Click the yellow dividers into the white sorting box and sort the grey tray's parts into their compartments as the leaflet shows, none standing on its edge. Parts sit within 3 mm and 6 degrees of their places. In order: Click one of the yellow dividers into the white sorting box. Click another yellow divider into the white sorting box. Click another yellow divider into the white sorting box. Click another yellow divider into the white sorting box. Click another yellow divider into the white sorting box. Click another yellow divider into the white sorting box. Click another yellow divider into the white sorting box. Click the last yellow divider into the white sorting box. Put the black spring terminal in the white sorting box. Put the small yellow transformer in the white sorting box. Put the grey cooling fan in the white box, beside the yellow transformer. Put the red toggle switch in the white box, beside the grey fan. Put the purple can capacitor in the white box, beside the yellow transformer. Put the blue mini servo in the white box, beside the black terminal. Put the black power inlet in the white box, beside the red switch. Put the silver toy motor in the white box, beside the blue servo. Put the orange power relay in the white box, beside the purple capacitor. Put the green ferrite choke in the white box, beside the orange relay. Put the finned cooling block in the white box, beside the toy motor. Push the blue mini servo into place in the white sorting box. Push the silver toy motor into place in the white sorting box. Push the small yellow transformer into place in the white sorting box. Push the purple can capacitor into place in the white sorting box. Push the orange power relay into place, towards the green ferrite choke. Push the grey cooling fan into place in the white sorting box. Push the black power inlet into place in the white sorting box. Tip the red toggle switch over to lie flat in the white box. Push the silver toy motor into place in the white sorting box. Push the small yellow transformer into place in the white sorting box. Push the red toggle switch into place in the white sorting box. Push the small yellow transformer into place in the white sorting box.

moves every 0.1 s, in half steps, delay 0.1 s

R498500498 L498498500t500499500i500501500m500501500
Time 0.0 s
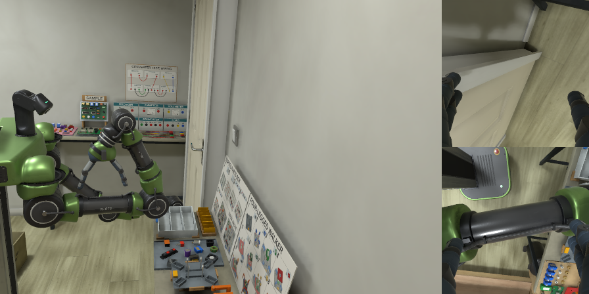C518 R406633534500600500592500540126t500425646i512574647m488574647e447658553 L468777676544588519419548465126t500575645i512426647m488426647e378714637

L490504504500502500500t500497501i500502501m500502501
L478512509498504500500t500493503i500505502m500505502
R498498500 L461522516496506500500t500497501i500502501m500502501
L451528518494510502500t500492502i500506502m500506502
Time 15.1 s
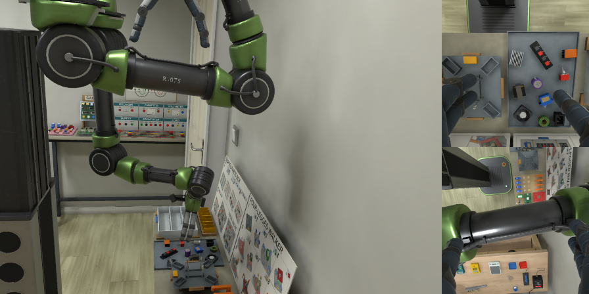C518 R472505443500600500599500517126t500425646i512574647m488574647e515531452 L481671529482598497492502600094t500556646i512445647m488445647e410611538

hold
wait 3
L487498516i500499499m500499499
L476498536t500502499i500498499m500498499
L461498560t500502500
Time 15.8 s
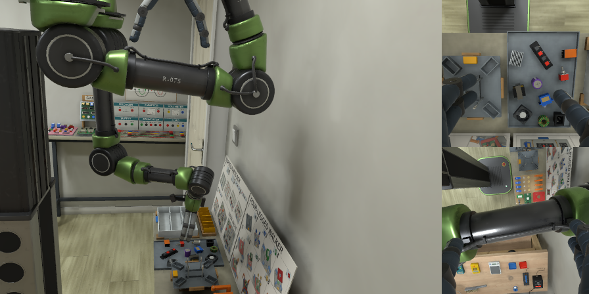C518 R472505443500600500599500517126t500425646i512574647m488574647e515531452 L480671531481598497492502600095t500557646i512445647m488445647e407612539

L454498572t500502500i500498500m500498500
L455498568
L465498553501500501500
L479498530
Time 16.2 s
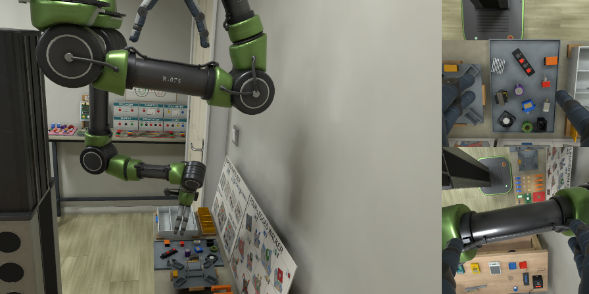C518 R472505443500600500599500517126t500425646i512574647m488574647e515531452 L473671541482598496492502600099t500559646i512442646m488442646e400611541

L490498513
hold
hold
hold
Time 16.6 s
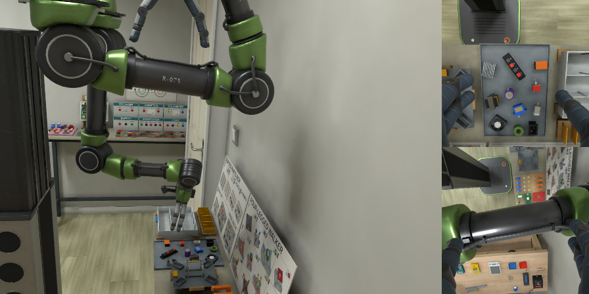C518 R472505443500600500599500517126t500425646i512574647m488574647e515531452 L471671545481598497492502600099t500559646i512442646m488442646e397611541

hold
hold
hold
L497498500
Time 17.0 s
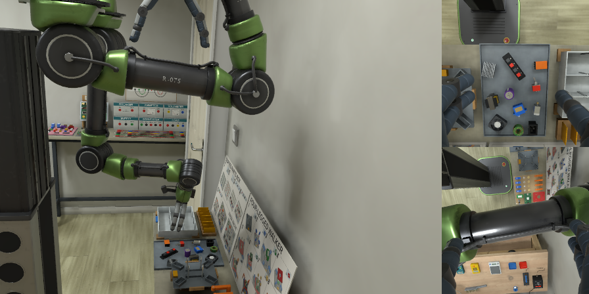C518 R472505443500600500599500517126t500425646i512574647m488574647e515531452 L471671545481598497492501600099t500559646i512442646m488442646e397611541

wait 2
L506506508500500497500t500498500i500502500m500502500
L513512518t500491501i500507501m500507501
L520514525501498496500t500496500i500505500m500505500
L523516528501498496500t500496500i500505500m500505500
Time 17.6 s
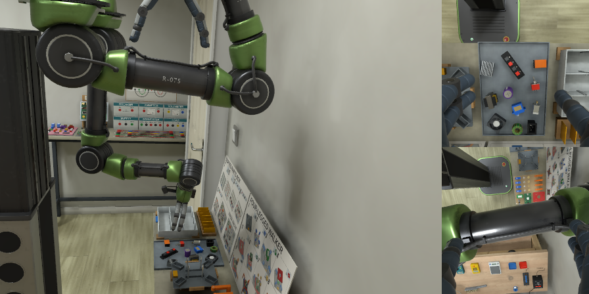C518 R472505443500600500599500517126t500425646i512574647m488574647e515531452 L472672547482598497492502600091t500554646i512446647m488446647e398611540

L523516528501498496500t500497500i500504500m500504500
L521516530501498496500t500495500
L523516528501498496500t500498500i500503500m500503500
L523516528501498496500t500497500i500504500m500504500
